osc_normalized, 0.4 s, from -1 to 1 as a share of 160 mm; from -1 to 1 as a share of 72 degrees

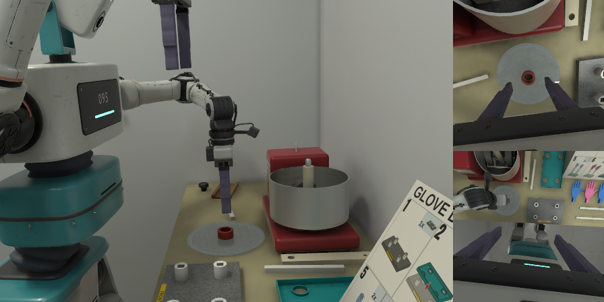R 300 56 1285, 0 0 -100, 0 -100 0, 128. L 363 237 909, 1 0 -100, 10 -99 0, 78. Base. Camera 476 -790 1281, -10 97 -22, 99 9 -5

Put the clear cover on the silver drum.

[0.000, 0.000, 0.000, 0.000, 0.000, 0.000, -1.00, -0.041, 0.003, -0.265, 0.000, 0.000, 0.000, -0.22, 0.000, 0.000, 0.000]
